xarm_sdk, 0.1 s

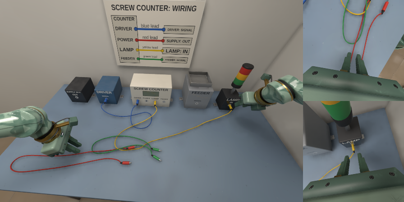R 583 -399 117, 49 0 -87, 0 -100 -1, 26. L 347 323 61, 6 -25 -97, -97 -24 0, 16. Base. Head 4 46. Camera 153 5 559, 69 5 -72, 6 -100 0
right.set_servo_cartesian([583.1, -399.3, 116.6, -179.6, -29.3, -0.3])
right.set_gripper_position(199)
left.set_servo_cartesian([347.0, 323.3, 60.9, 179.7, -14.8, -76.2])
left.set_gripper_position(122)
base.move(0.0, 0.0, 0.0)
head.move(3.7, 46.0)

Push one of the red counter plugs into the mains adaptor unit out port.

right.set_servo_cartesian([583.0, -399.1, 116.7, -179.6, -29.3, -0.3])
left.set_servo_cartesian([347.2, 323.3, 56.2, 179.7, -14.7, -76.4])
